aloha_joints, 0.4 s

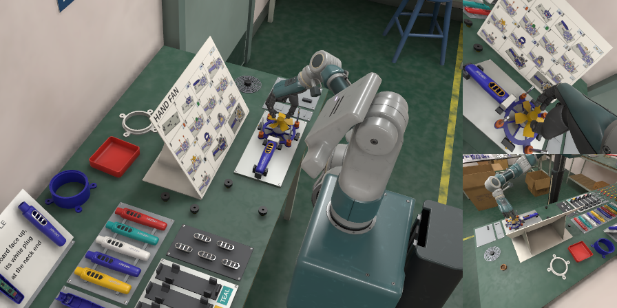R joints -11 59 42 52 83 -76 -67, 321 -695 840, 0 3 -100, 98 17 0, 28, tips 15 25 125, 24 69 126, 6 68 125, -10 40 66, -21 39 60. Torso joints 712. Base. Camera 79 574 1963, 21 -66 -72, -94 -35 5
[-0.195, 1.023, 0.737, 0.901, 1.452, -1.327, -1.174, 0.30, 0.015, 0.025, 0.125, 0.024, 0.069, 0.126, 0.006, 0.068, 0.125, -0.010, 0.040, 0.066, -0.021, 0.039, 0.060, 0.712, 0.000, 0.000, 0.000]

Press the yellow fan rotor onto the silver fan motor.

[-0.195, 1.023, 0.737, 0.900, 1.452, -1.327, -1.174, 0.15, 0.015, 0.032, 0.125, 0.024, 0.059, 0.125, 0.006, 0.062, 0.125, -0.010, 0.040, 0.066, -0.021, 0.039, 0.060, 0.712, 0.000, 0.000, 0.000]
